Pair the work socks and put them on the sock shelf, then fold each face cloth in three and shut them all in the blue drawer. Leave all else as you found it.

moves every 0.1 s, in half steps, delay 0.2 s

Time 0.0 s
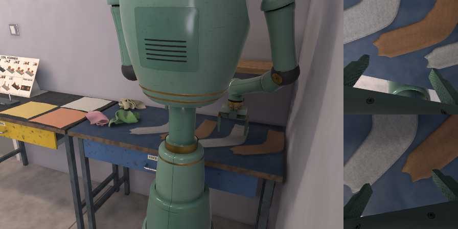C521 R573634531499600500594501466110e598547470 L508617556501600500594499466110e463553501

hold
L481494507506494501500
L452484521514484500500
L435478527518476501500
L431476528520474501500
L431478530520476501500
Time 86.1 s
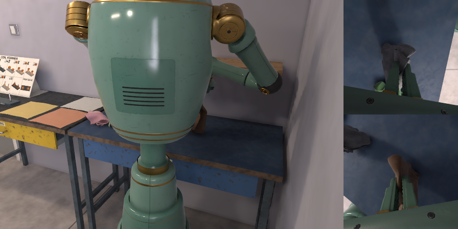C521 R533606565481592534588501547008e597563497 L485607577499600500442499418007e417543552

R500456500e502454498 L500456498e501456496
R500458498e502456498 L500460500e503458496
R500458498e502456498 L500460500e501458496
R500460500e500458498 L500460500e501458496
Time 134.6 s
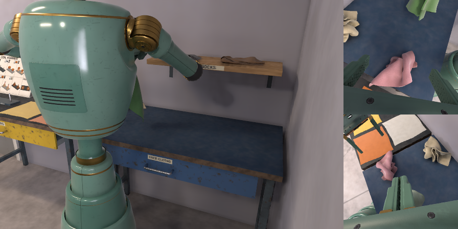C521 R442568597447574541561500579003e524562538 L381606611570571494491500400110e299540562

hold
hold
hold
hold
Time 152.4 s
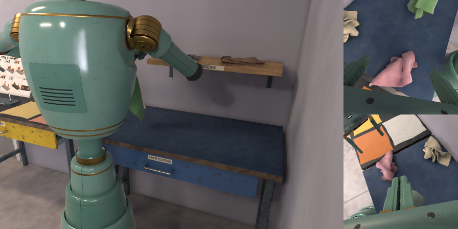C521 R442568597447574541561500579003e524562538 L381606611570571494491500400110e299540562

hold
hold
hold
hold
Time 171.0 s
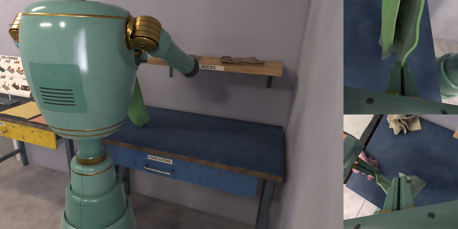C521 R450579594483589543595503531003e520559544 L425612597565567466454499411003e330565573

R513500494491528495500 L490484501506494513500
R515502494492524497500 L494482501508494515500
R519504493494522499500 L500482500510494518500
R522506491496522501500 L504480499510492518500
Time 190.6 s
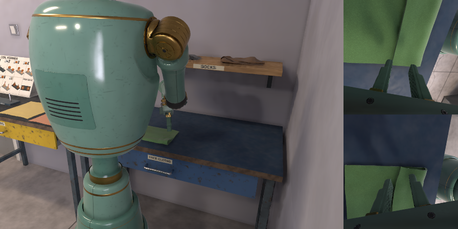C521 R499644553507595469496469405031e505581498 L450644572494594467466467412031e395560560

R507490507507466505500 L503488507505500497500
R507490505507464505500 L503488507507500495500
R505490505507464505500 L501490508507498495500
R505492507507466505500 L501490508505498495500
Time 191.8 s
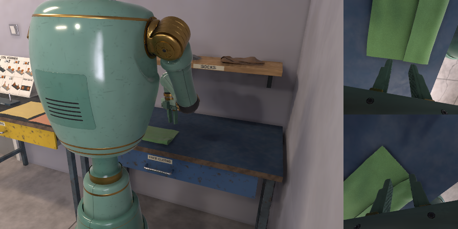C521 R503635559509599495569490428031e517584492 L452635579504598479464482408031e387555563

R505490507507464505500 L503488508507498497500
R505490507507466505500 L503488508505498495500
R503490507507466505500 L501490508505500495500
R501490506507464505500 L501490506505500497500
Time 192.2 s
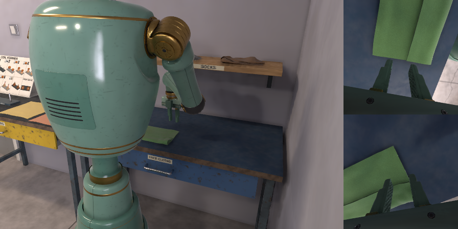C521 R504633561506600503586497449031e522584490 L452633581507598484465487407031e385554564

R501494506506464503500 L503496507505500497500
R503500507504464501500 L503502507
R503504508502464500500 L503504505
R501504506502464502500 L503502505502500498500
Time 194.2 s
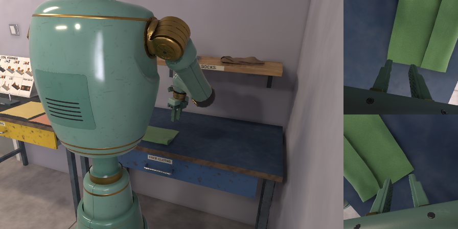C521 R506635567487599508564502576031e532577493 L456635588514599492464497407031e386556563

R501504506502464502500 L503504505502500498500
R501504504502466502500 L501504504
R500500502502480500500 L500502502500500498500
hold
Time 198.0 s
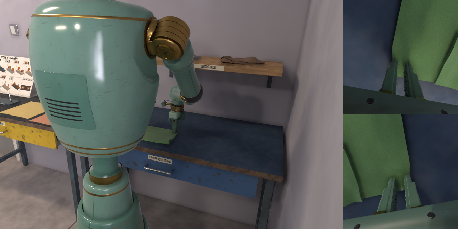C521 R506654569494600502535500594015e521576501 L457654590506600497464499407013e400565556

R500506498500500500495 L498506498500500500495
R500506498500500500495
hold
hold
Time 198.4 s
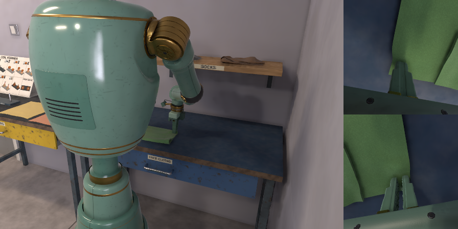C521 R506654569494600502535500594008e521576501 L457654590506600497464500407000e400565556

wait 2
R500498498 L498494498
R502494498 L498484498500500500540
R502494498 L498486498500500500540
R500492498 L497492495498500500532
R498494498 L497496492
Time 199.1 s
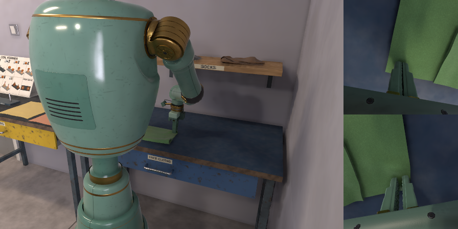C521 R506653569494600502535500594008e522576500 L457653590506600498464500407015e398564557

R498496500 L495498493
R498494500 L495500493
R498494500 L497500493
L499502496
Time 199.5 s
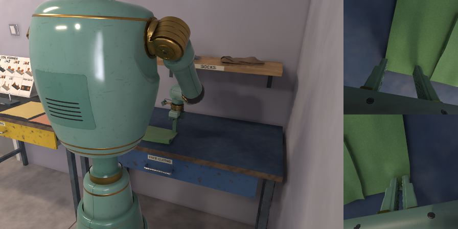C521 R506652569494600502535500594008e522576500 L456652588506600497464499407047e396564558

L500506498
L500508498
L500506498
hold
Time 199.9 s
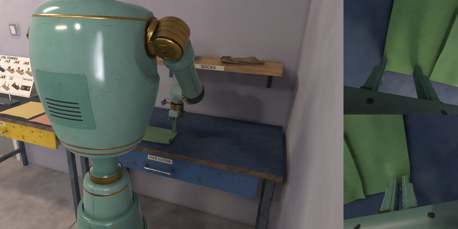C521 R506652569494600502535500594008e523576500 L456652588506600497464499407047e396564558

hold
L498500500
hold
hold
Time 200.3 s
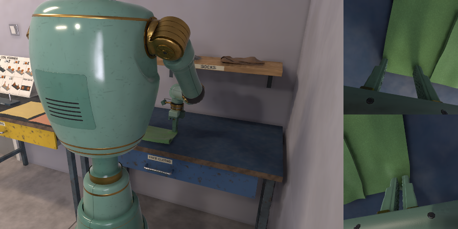C521 R506652569494600502535500594008e523576500 L456653587506600497464499407047e396565557

L500502498
L500504498
L500506498
L500506498
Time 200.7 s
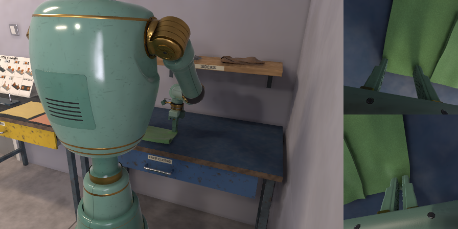C521 R506652569494600502535500594008e523576500 L456654587506600497464499407047e396565557

L500506498
hold
hold
R500498500
hold
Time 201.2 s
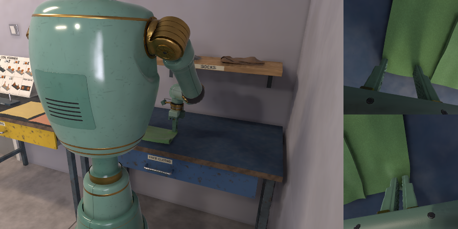C521 R506651569494600502535500594008e523576500 L456654587506600497464499407047e397565557

hold
hold
L500506498500500500490
L500504498500500500490
L500504498500500500490
L500506498
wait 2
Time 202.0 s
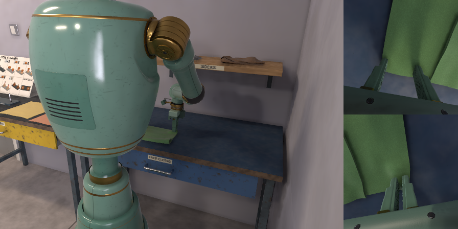C521 R506651569494600502535500594008e523576500 L456654587506600497464499407047e397565557

L500504500500500500497
hold
L500506500
hold
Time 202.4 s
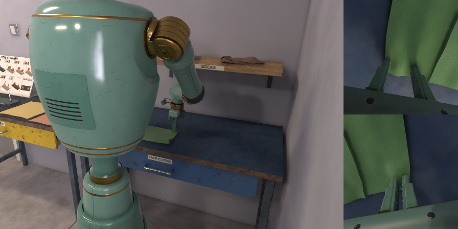C521 R506651569494600502535500594008e523576500 L456654587506600497464499407038e397565557

L500506498500500498490
L500504498500500498490
L498506500500500500497
hold
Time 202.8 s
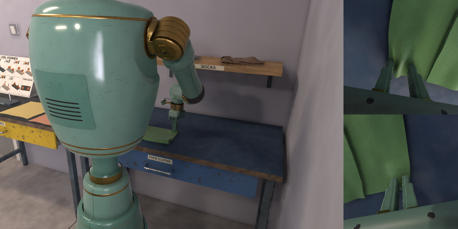C521 R506651569494600502535500594008e523576500 L456654587506600497464499407026e397565557

L498504500500500500490
L500506500500500500490
L500506500500500500496
hold
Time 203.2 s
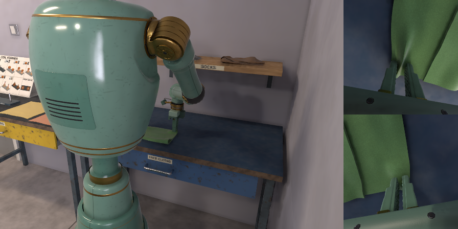C521 R506651569494600502535500594008e523576500 L456654587506600496464499407015e397565557

L498504500500500500493
L498504500500500500493
L498506498
hold
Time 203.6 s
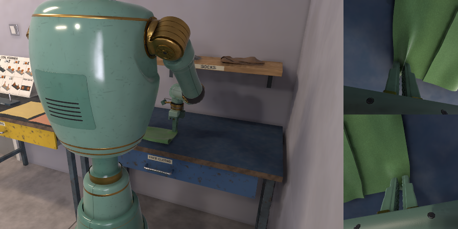C521 R506651569494600502535500594008e523576500 L456654587507600496464499407006e397565557

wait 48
R497486492504500499500 L497496495506500499500
R494472483508500497500 L495486491510500497500
R495468479508500497500 L495478489511500495490
R493468477510502497500 L496476487513500496500
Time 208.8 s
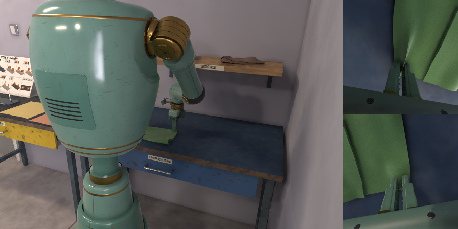C521 R505650568494600503535499594008e524577498 L456654587507600498464501407006e396565557

R490470470517500494500 L492478483519498495500
R487474462523500491500 L491478478523500491500
R484476457526500490500 L490478474526500490500
R482478457528500490500 L490480472528500490500
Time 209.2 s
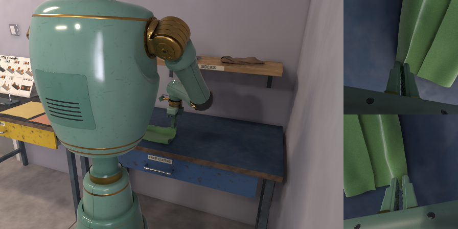C521 R504643563498599513535488593008e531580489 L455649585510599510465513407004e387563559

R484492459527500492500 L490490474528500490500
R482506459525500492500 L489502476526500490500
R482512459526500490500 L490506474525500492500
R481514461526500490500 L490504474527500492500
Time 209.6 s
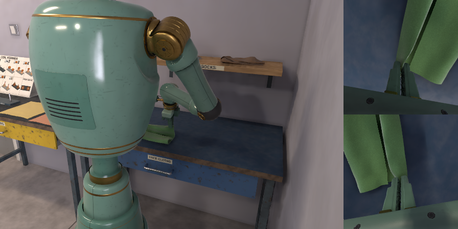C521 R501639554505594533534467588004e537584475 L453645579518594529466534412004e377565557

R484520467523500491500 L491508478525500492500
R488526474521500493500 L492514483523500491500
R489530476521500493500 L492518485522500491500
R489526476519500493500 L492516485521500493500
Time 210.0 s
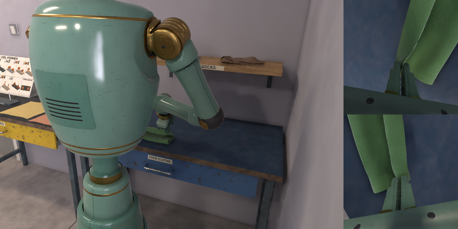C521 R497643546512586551531449580004e536588463 L450646574523585546469552420004e372570552

R494514485513500496500 L495510489513500496500
hold
R500502500
hold
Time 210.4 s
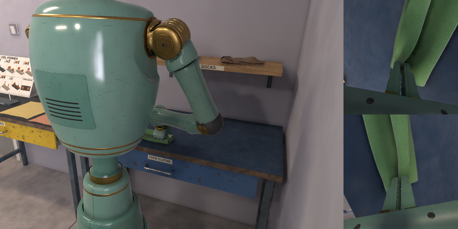C521 R495648542515577561528437572004e535590457 L449649571528577557472564428004e370575546

L500498500502500500500
hold
R500498500500500500520 L498498498500500500520
R498496498 L498494498e497494506
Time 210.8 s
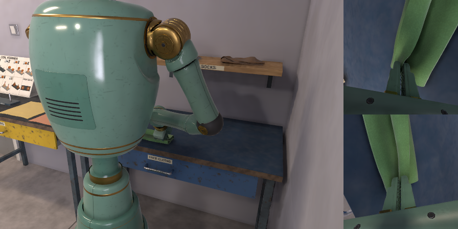C521 R495648542515577561528437572004e535590456 L449649571528577558472564428004e370575546

L498492498e499494506
R500498498
hold
L500500500
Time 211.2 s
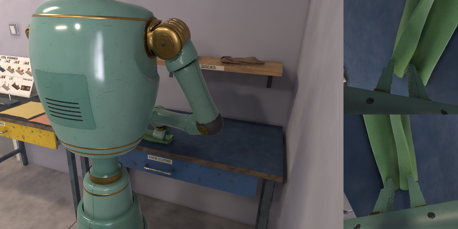C521 R494648542515577561528437572024e535590456 L449648570528577558472564428024e369575547

hold
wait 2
R495482489 L496484487
R491466480 L492468475
R489462476 L490462468
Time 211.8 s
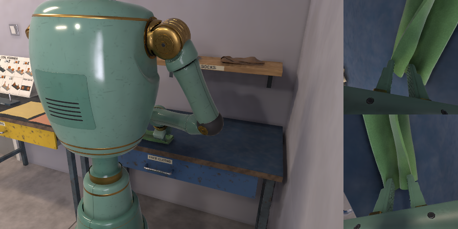C521 R495647541515577561528437572024e535590456 L449648570528577558472564428024e369575547

R491464478498500500534 L490466472498500500534
R501470494489500505500 L492472487488502502500
R511476508478498511500 L492478501475502506500
R517478510472498514500e521486533 L493478509469502508500
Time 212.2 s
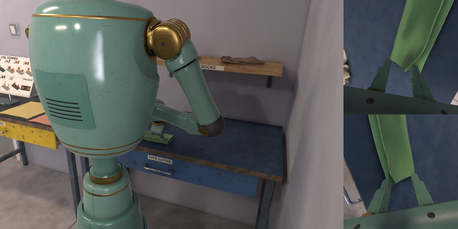C521 R493639537514579560529439574053e535590452 L447640564528578556472562427051e365574546

R519478511472498514500 L495476509469502508500
R519480511472498514500 L495474509469502506500e499456534
R517480509472498514500 L495472509467502505500
R517478509472498514500 L495472509467502507500
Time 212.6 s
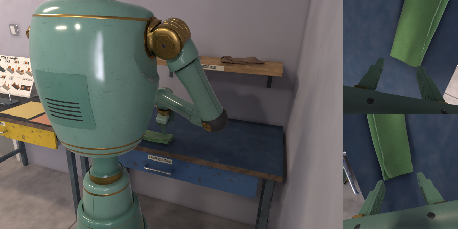C521 R496634539505590543533457584058e539587458 L445635565524590537468543416058e363567552

R515478508474498514500 L495474507471502508500
R509486505484498510500 L497482504481502503500
hold
R500500498498500500500 L498498500
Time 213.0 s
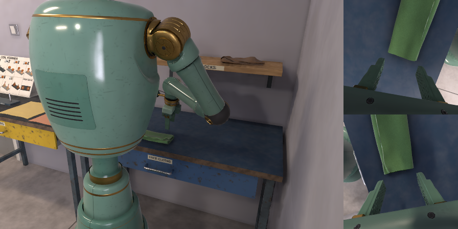C521 R500630541495597525534478591058e542584466 L444630567520597515465522409058e363558558

hold
hold
R489480519497506506540 L490482513494496499540
R479462535492510511540 L482462524486494498540
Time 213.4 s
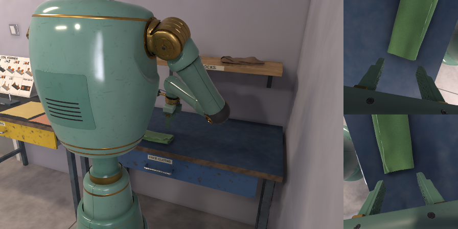C521 R500630541494597523534480592058e542584467 L444629567521597514465521409058e363557558

R474456543490510511540 L480456529484494498531
R474456543492512511516 L482456530484494498500
R474454541492512513500 L482456528484494496500
R474454539492512513500 L482456528484494496500
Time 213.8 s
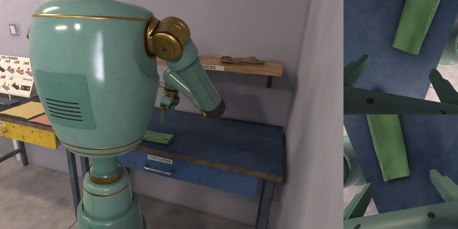C521 R495622548489598519542488590110e540582476 L440622572521598506469512406110e359552560

R474454541492512513500 L480456529484494498500
R476456541492510513500 L484458528486496498500
R486472524495506507500 L491474517492498499500
L497492504496498499500
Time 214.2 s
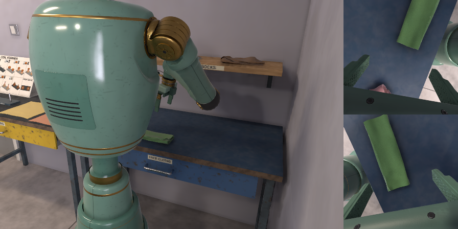C521 R489612557480597514551498586110e536578488 L436612579524597495473502404110e355546561

R500498500 L500498498
hold
hold
B500504500
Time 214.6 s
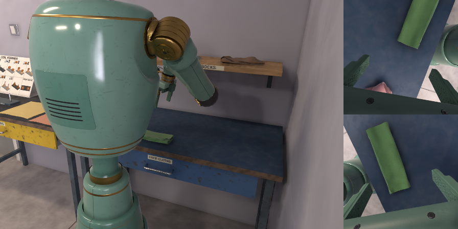C521 R488610559479597513552500585110e535576492 L436610580525597492474499403110e354544561

B500511500
B499519500
B499527500
B500534499
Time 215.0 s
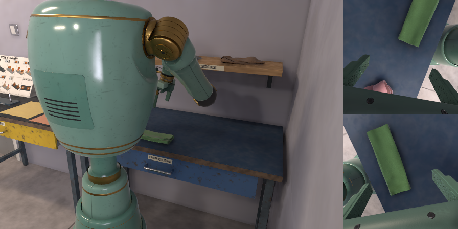C521 R486610561479597513552500585110e533576493 L433610581524597493474499403110e352544562

B500539499
B499544500
B499548500
R496498497 B499550500
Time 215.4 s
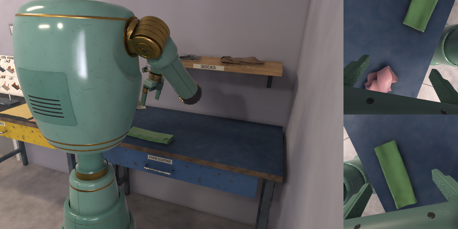C521 R471610566479597513552500585110e519576498 L418610587524597493474499403110e339544567

B499552500
B499552499
B499550499
B499547500
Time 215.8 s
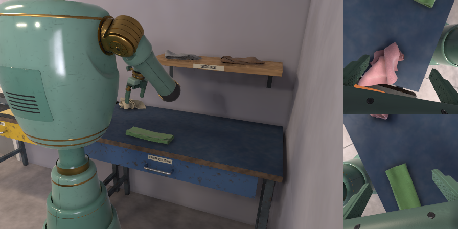C521 R449610574479597513552500585110e499576505 L397610594524597493474499403110e318544574

B499543500
B499538500
B500532500
B500525500
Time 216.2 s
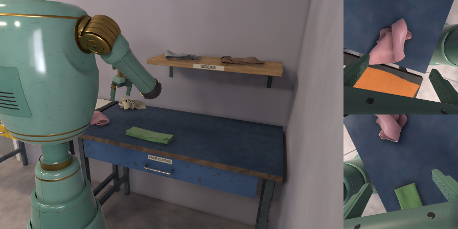C521 R430610580479597513553500585110e479576512 L378610601525597492474499403110e299544582

B500517500
B500509500
hold
hold
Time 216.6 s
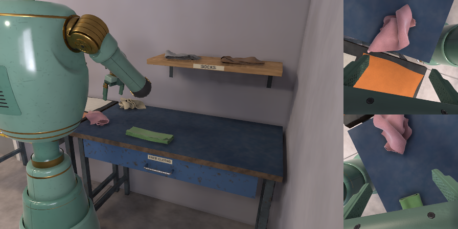C521 R421610584479597513553500585110e468576516 L369610604525597492474499403110e288544586

hold
hold
hold
hold
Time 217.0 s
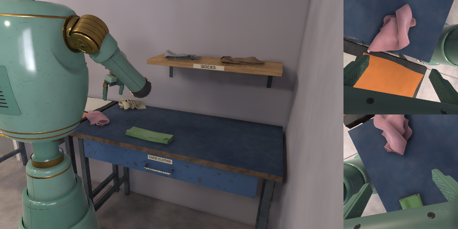C521 R421610584479597513552500585110e468576517 L369610605524597492474499403110e287544586

hold
R500504500e508498503 L500504500
R500514500e523496507 L500514500e500520500
R500530498e531502512 L500530498e498538500
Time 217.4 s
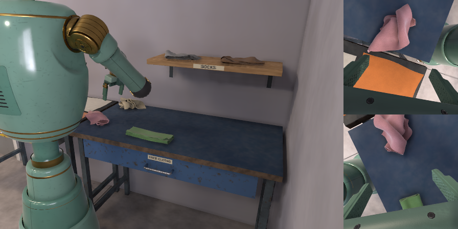C521 R421610584479597513552500585110e468576517 L369610605524597493474499403110e287544586

R500542500e531512512 L500544498e500548502
R500552500e527520512 L500552500e500554502
R500548500e523524509 L500548500e500552502
R500540498e519526511 L498542500e497546504
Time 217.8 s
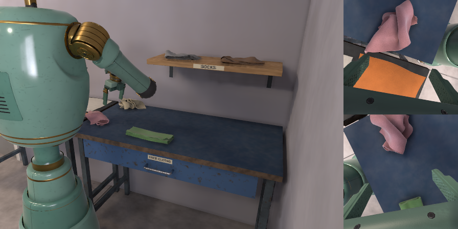C521 R421618584479597513553500585110e473577519 L369618604524597492474499403110e287551586

R500538498e519526511 L498540498e497546504
R500540500e516526512 L500540498e499546504
R500540500e516526512 L500538500e499544506
R500538498e516526512 L500538500e499544506
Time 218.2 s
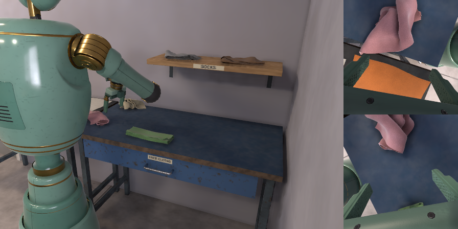C521 R421628584479597513552500585110e478583521 L369628604525597492474499403110e287562587

R500534498e518524513 L500536500e499544506
R500528500e520518517 L500528500e497540508
R500514500e518506517 L500514500e497528506
Re511494510 L500502498
